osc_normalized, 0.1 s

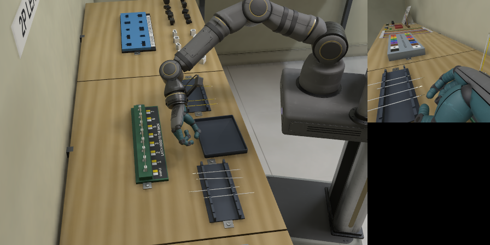R 428 357 872, -67 28 -68, 39 92 -1, 5, tips 15 27 91, 15 52 92, 5 36 63. Base. Camera 323 1222 1647, 12 -77 -63, -99 -16 0

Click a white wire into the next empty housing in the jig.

[-0.076, 0.051, -0.023, -0.021, -0.158, 0.160, 0.86, 0.000, 0.000, 0.000, 0.000, 0.000, 0.000, 0.000, 0.000, 0.000, 0.000, 0.000, 0.000]
